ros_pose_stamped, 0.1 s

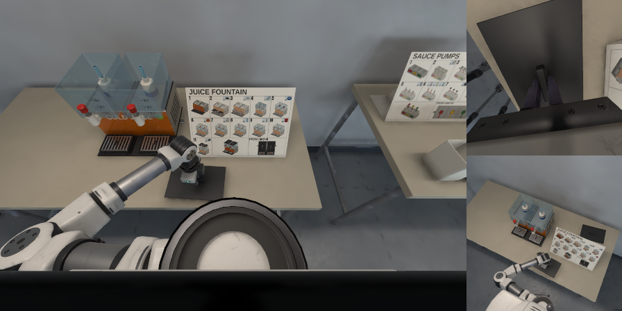R 555 152 35, 0 0 -100, 100 -7 0, 15. Base. Head 0 58. Camera 239 0 726, 53 0 -85, 0 -100 0
pose: {position: {x: 0.5555, y: 0.1522, z: 0.0349}, orientation: {x: -0.730, y: -0.684, z: -0.001, w: 0.002}}
gripper: {position: 0.0152}
base: {forward: 0.0000, left: 0.0000, turn_left: 0.000}
head: {pan: 0.000, tilt: 1.011}

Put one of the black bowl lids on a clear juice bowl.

pose: {position: {x: 0.5555, y: 0.1522, z: 0.0749}, orientation: {x: -0.730, y: -0.684, z: -0.001, w: 0.002}}
gripper: {position: 0.0003}
head: {pan: 0.000, tilt: 1.010}
